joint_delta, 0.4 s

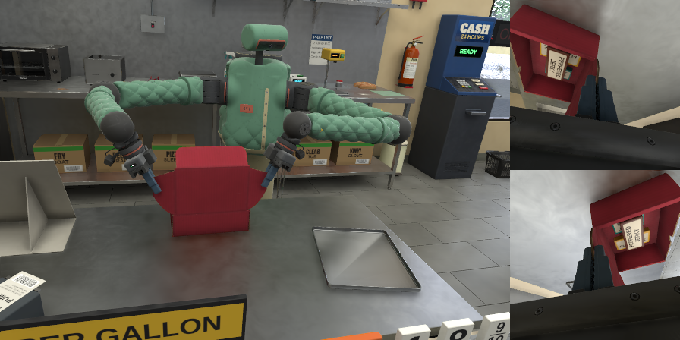R joints 94 44 -92 74 118 -80 -68, 939 -277 967, -5 47 -88, -99 -11 0, 2. L joints 87 38 -81 99 90 -69 -5, 850 44 967, 20 -42 -88, 91 42 0, 2. Torso joints 561. Base. Camera 1923 2 1445, -93 1 -38, -2 100 6

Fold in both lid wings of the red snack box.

R540570445653406668866498 L534486453578334478921498 B500500500
